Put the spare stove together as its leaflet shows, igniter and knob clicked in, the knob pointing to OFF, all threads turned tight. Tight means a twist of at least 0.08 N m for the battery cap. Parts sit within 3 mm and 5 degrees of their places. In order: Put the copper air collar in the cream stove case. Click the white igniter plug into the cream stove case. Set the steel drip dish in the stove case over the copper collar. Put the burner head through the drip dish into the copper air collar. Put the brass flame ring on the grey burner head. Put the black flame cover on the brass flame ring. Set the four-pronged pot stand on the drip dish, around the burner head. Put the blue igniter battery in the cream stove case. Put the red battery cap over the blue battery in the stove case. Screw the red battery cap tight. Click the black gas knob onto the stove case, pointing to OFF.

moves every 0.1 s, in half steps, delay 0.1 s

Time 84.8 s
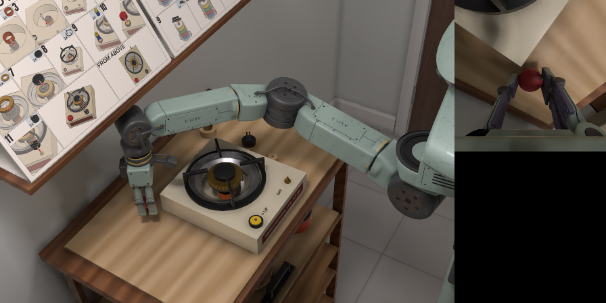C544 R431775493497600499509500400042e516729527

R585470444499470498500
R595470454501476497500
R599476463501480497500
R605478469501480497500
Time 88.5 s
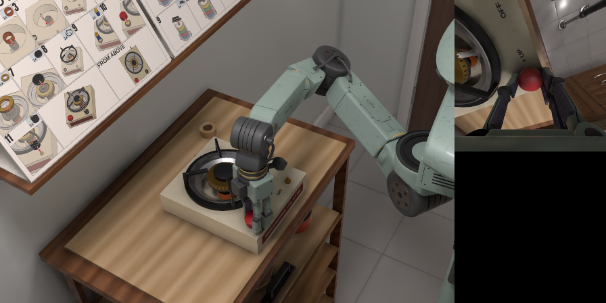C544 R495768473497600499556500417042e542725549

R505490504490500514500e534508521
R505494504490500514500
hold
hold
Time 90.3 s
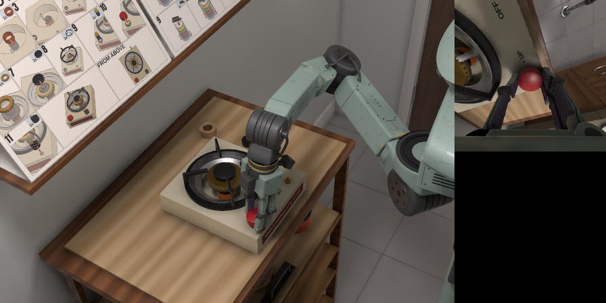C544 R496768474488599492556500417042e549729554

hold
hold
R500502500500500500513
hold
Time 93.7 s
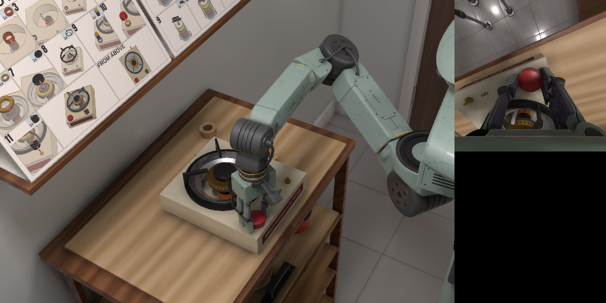C544 R496769474500600500412500452042e546717548

R502500499500612500500e498504501
R501500497499612498500e498502501
R501500497500614500500e503496501
R502500499500612500500e504494499
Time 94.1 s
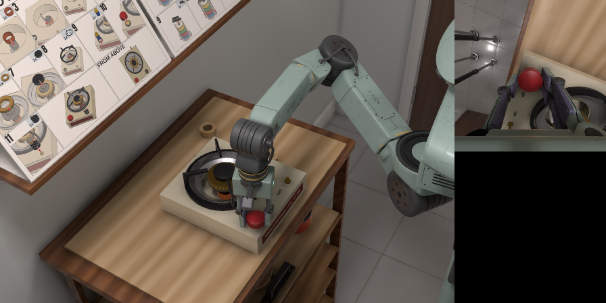C544 R496769474500600500405500531042e546717548

R502500499498612501500e502504503
R502500499500614500500e501500502
R502500499499612498500e498504501
R501500497500612500500e498502501
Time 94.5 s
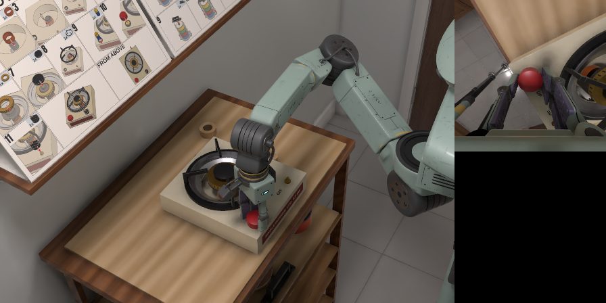C544 R496769473500600500457500590042e546717548

R502500499500614500500e498502501
R502500499499614498500e497508502
R502500499499612498500e500500500
R502500499500612500500e498504501
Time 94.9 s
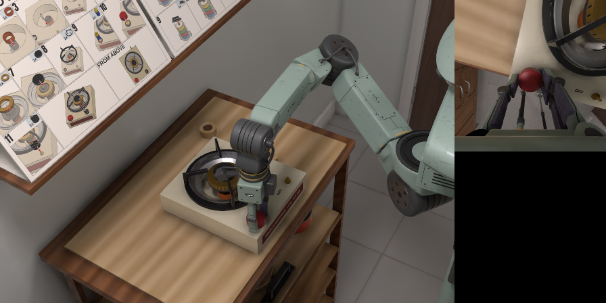C544 R496769473500600500545500589042e546717548

R502500499500614500500e504494499
R502500499500614500500e499500498
R502500499500614500500
R502500499497614499500e512480496
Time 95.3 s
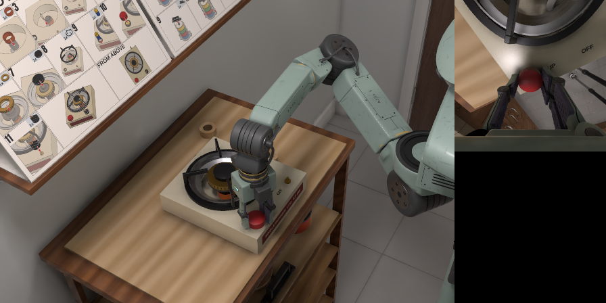C544 R496769473500600501596500529042e547715548

R502500499498588501500e503498501
R502500499500546500500
hold
hold
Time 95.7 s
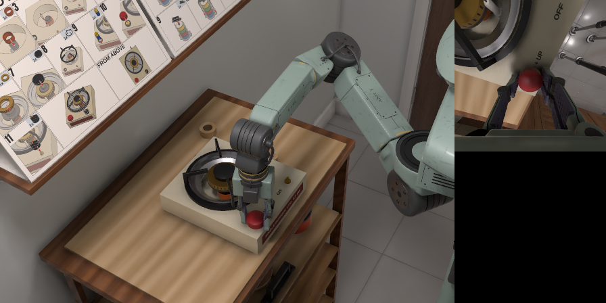C544 R496769473500600500598500479042e547714548

R502500499500498500513
hold
hold
hold
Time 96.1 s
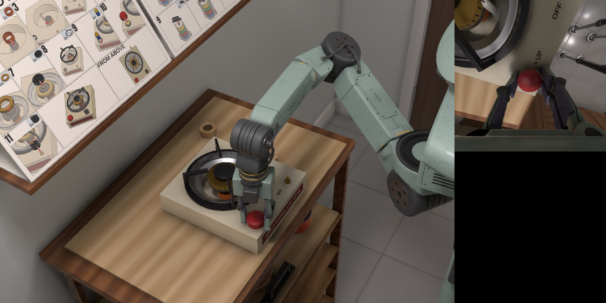C544 R496769473500600500598500479050e547714548

hold
hold
R500500500500496500500
R500500500500474500500
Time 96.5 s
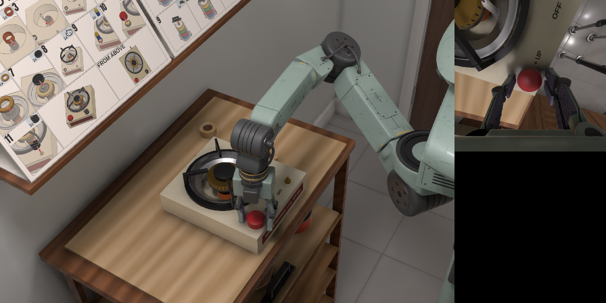C544 R496769473500600500598500479055e547714548

R500500500500448500500e487530506
R500500500500420500500
R500500500500402500500
R500500500500394500500
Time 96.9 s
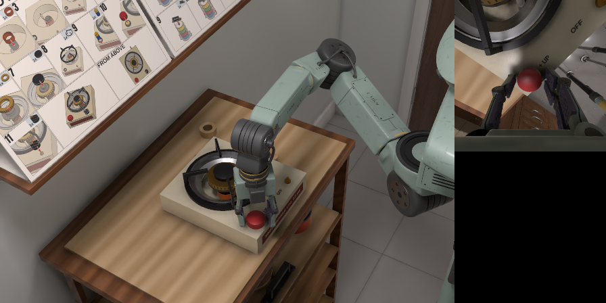C544 R496769473500600500598500522055e545720549

R499500498500394500500e487526502
R499500498500392500500e491516501
R500500500500392500500e500498500
R500500500500392500500e498504501
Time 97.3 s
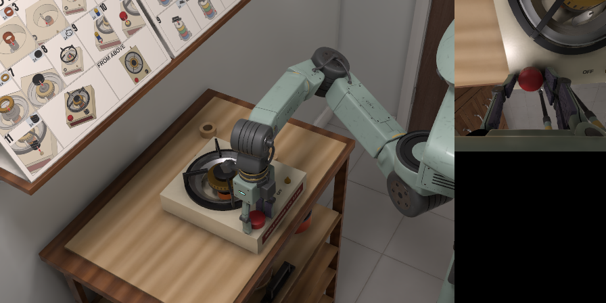C544 R496769473500600500554500584055e542726549

R501500502500394500500e503496501
R500500500500392500500e498506501
R500500500500392500500e502496499
R500500500500392500500e503496501
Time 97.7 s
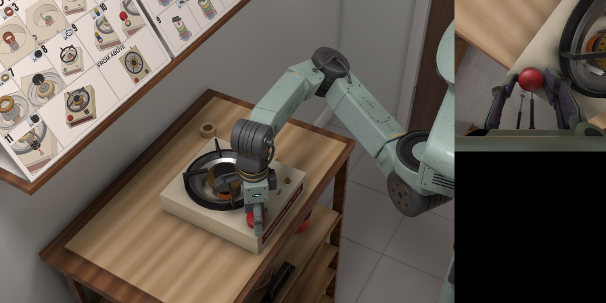C544 R496769473500600500470500595055e542726549

R500500500500390500500e504490499
R500500500500392500500e498504501
R500500500500394500500e501500502
R500500500498394501500e500502500
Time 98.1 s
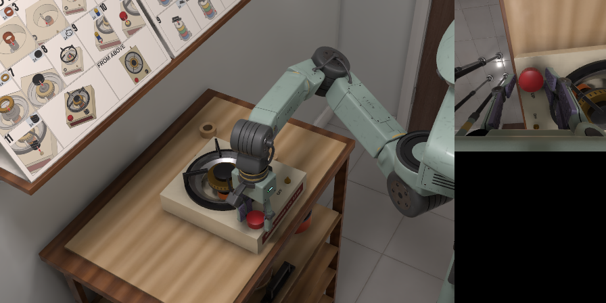C544 R496769473500600500417500556055e542725549

R500500500500390500500e501500502
R500500500500390500500e498506501
R500500500500398500500e503494501
R500500500500434500500
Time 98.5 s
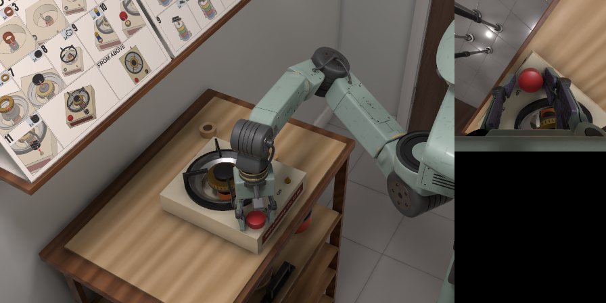C544 R496769473500600500402500481055e542726549

hold
R500502500500496500500
R500500500500500500483
hold
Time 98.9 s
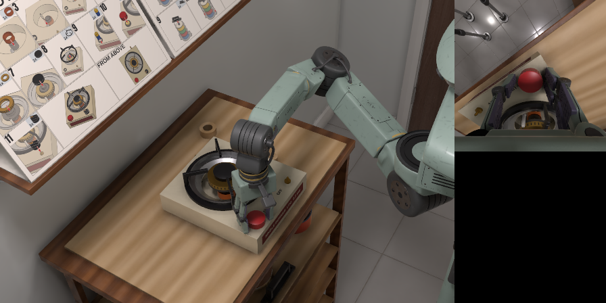C544 R496769473500600500408500462055e542725549

hold
hold
hold
hold
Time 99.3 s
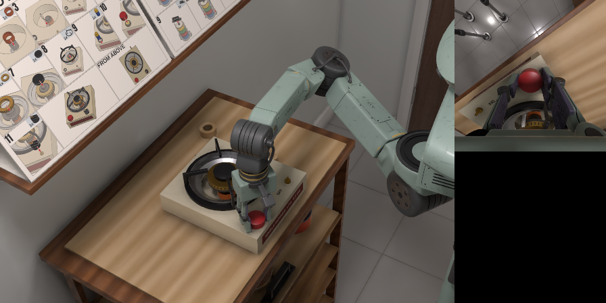C544 R496769473500600500407500462042e542725549

R500500500500504500500
R500500500500526500500
R500500500500552500500
R500500500500578500500
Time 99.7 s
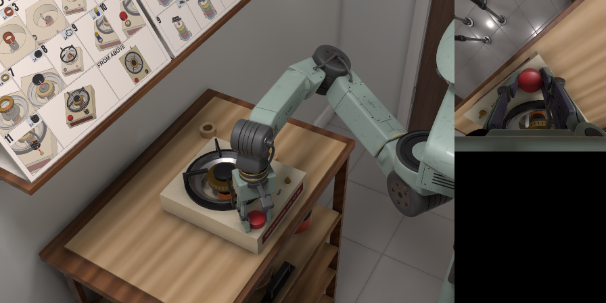C544 R496769473500600500404500474042e542724549

R500500500500598500500
R500500500500606500500e514472495
R501500502500610500500e509482496
R501500502500610500500e503500501
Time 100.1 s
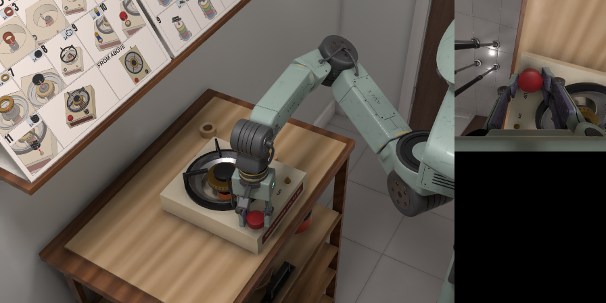C544 R496769473500600500409500542042e546717548

R503500501500608500500e500500500
R503500501499610498500e498504501
R503500501499608498500e496508501
R503500501499608498500e499502498
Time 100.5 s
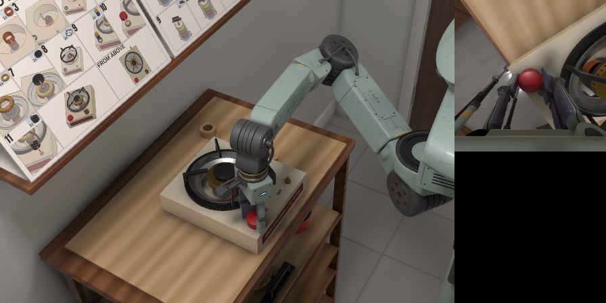C544 R496769473500600500465500594042e546717548

R504500499499608498500e502498499
R504500499499608498500e504494499
R504500499499608498500e499506503
R503500498499610498500e503496501
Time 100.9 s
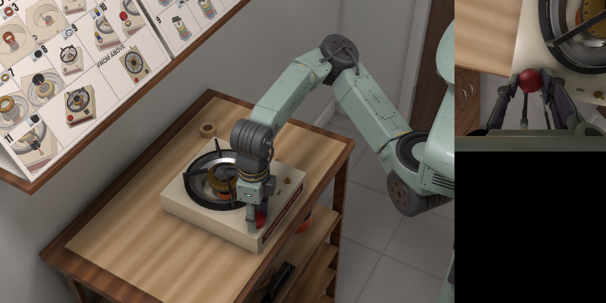C544 R496769474499600500541500591042e546716548

R503500498499608498500e498504501
R503500498499608498500e500500500
R503500498499608498500e497508502
R502500496499606498500
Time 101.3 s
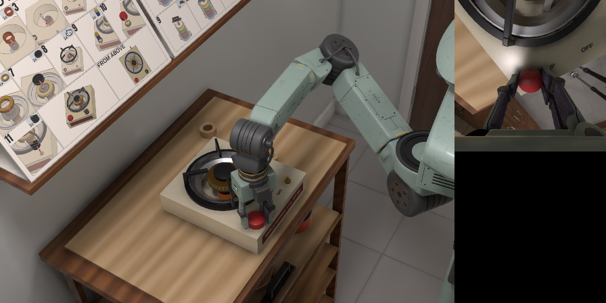C544 R496769474500600500593500536042e546716548

R502500496499602498500e514468493
R502500496500566500500
hold
hold
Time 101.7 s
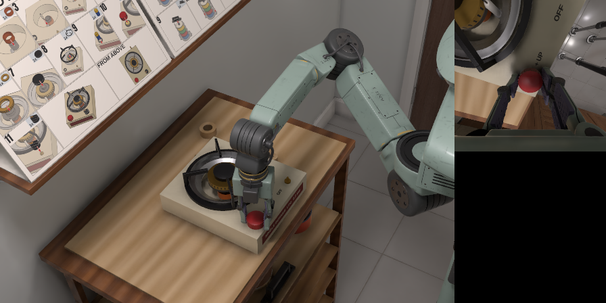C544 R496770474500600501598500479042e548712547

hold
R502500496497500499513
hold
hold
R499500498500498500500
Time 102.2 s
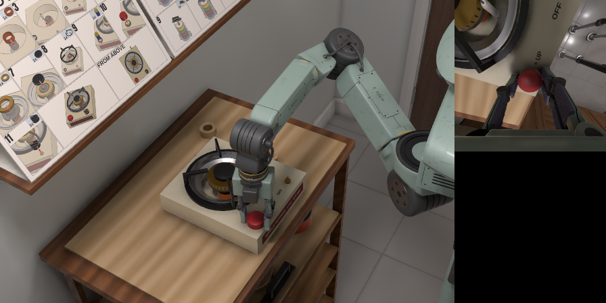C544 R496770473500600500598500478046e549712547

hold
hold
R500500500500486500500
R500500500500460500500
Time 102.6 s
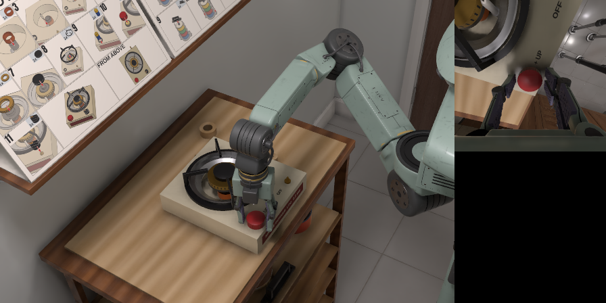C544 R496770473500600500598500479055e548712547

R500500500500430500500
R500500500500406500500e478548510
R500500500500392500500
R500500500500388500500
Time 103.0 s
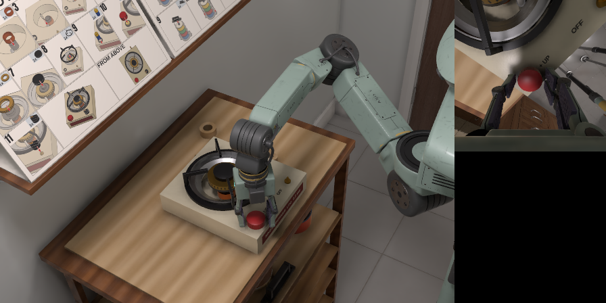C544 R496770473500600500597500523055e545718548

R500500500500388500500
R500502500500388500500e491518501
R500502500500388500500e498504501
R502500499500388500500e501498502
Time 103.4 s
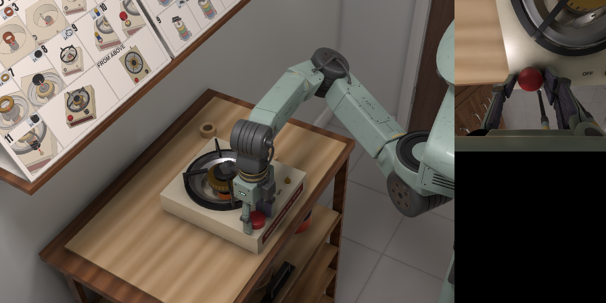C544 R496770473500600500551500586055e542726549

R500500500498388501500e506494501
R500500500498388501500e504500502
R500500500500390500500e500500500
R500500500500388500500e496508501
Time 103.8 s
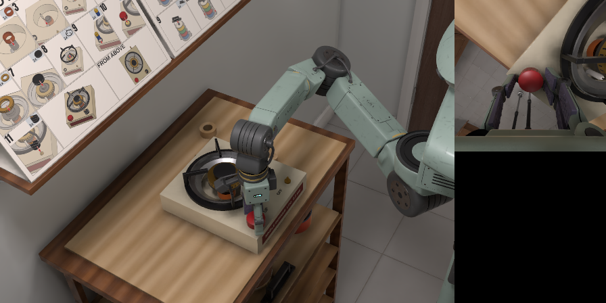C544 R496770473500600500474500596055e542725549

R500500500501388502500e500498500
R500500500500386500500e498504501
R500500500500388500500e502496499
R500500500500388500500e500502500
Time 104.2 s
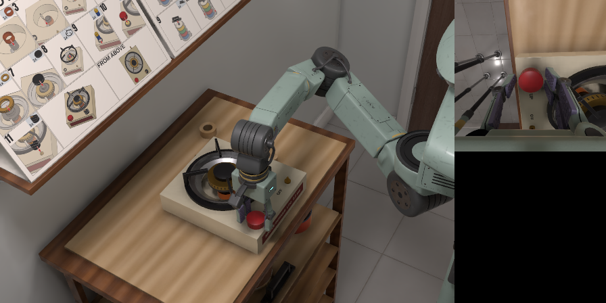C544 R496770473500600500412500548055e542726549

R500500500500388500500e503494501
R500500500500388500500e498504501
R500500500500410500500e500500500
R500500500500454500500
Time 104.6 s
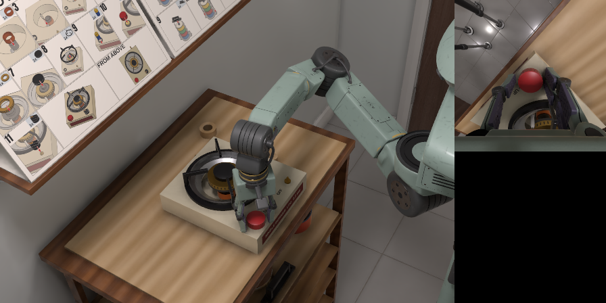C544 R496770473500600500404500470055e542726549

R500500500500488500500
hold
R500500500500500500483
hold
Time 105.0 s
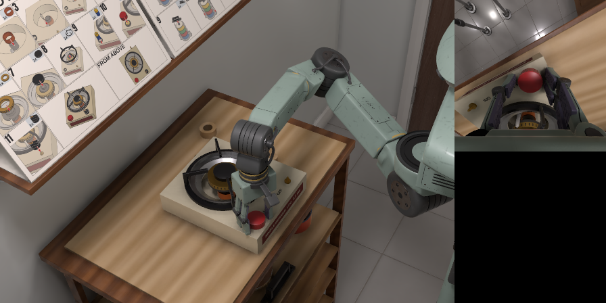C544 R496770473500600500413500451055e542726549

hold
hold
hold
hold
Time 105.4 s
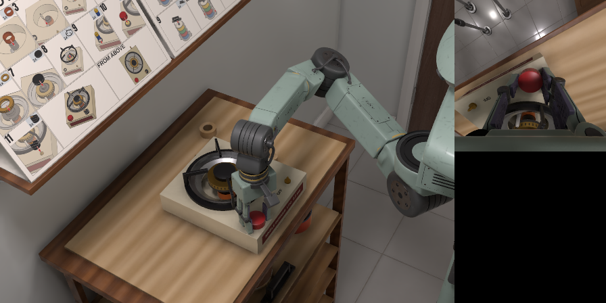C544 R496770473500600500413500451042e542726549

R500500500500514500500
R500500500500540500500
R500500500500568500500
R500500500500590500500
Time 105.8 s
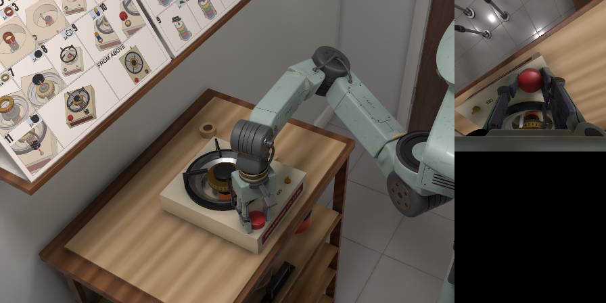C544 R496770473500600500407500463042e542724549

R500500500500604500500
R500500500500608500500e510478498
R500500500500608500500e506488498
R503500501500608500500e500500500
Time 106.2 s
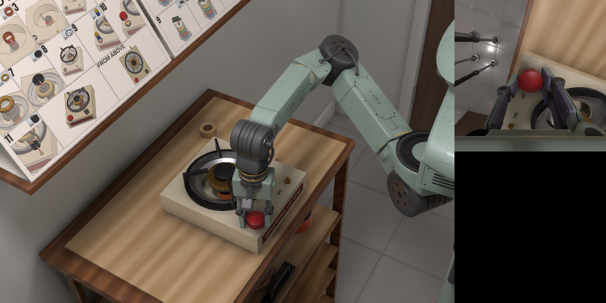C544 R496770473500600500405500532042e546717548

R503500501500610500500e500502500
R503500501500606500500e498504501
R503500501500606500500e496508501
R503500501499606498500e502498499
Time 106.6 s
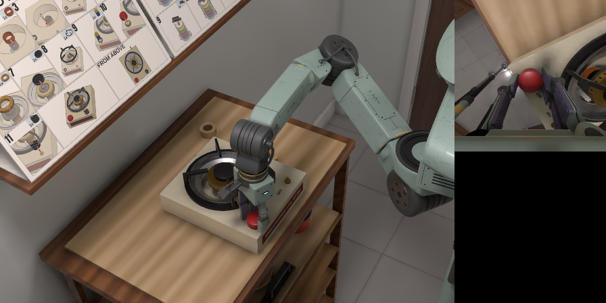C544 R496770473499600500464500593042e546717549

R504500499499608498500e499502498
R503500498499610498500e502496499
R503500498499610498500e496506501
R503500498499608498500e502496499
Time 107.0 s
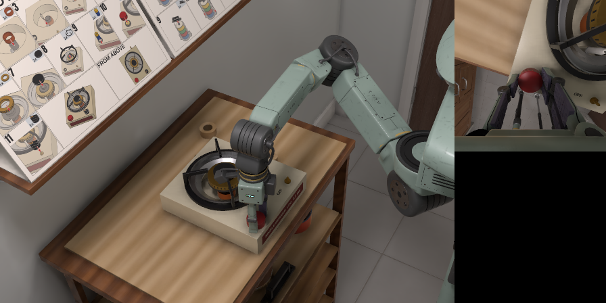C544 R496770474499600500530500595042e546717548

R503500498499608498500e498504501
R503500498499608498500e498504501
R503500498499608498500e498504501
R502500496499610498500
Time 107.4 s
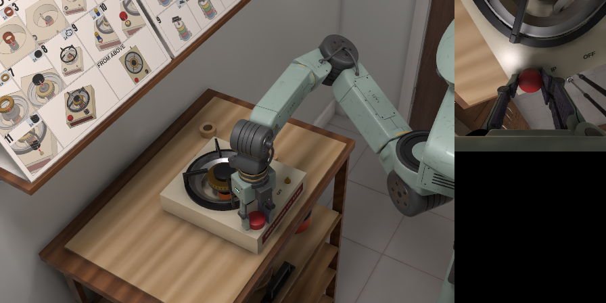C544 R496770474500600501588500547042e546717548

R502500496500586500500e513474494
R502500499500546500500
hold
hold
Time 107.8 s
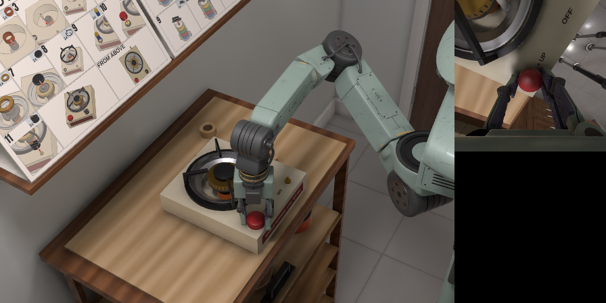C544 R496770473500600500600500491042e548713547

R502500499500502500513
hold
hold
hold
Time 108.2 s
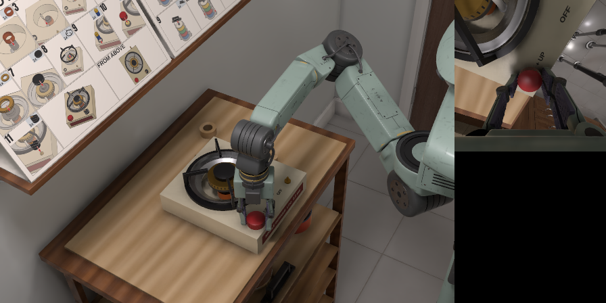C544 R496770473500600500599500490048e548713547

R500498500
R500486500
R500472500500498500496
R501470509
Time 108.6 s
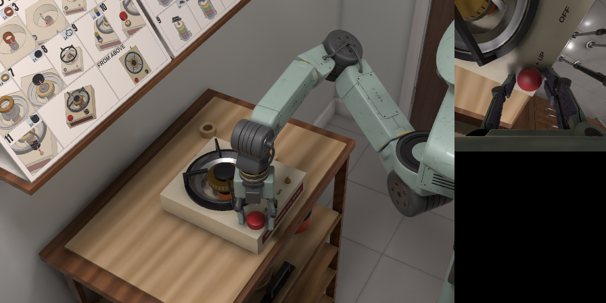C544 R496768473500600500599500490055e548712547

R502472520499498498493
R505476545499498498500
R506474569499496498493
R502474591499494498500
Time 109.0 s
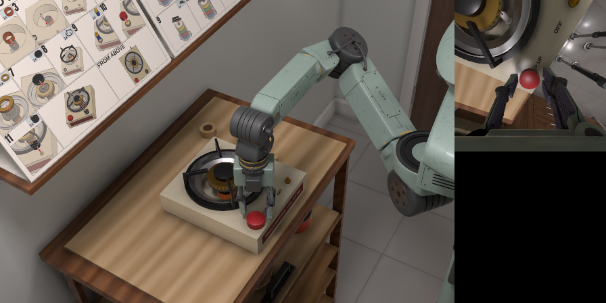C544 R497763478500600500600500491047e552712549

R498472599499492498493e550524531
R495472605502492499500e547528529
R494476607502492499493e542522522
R492484608501494497500e540522519
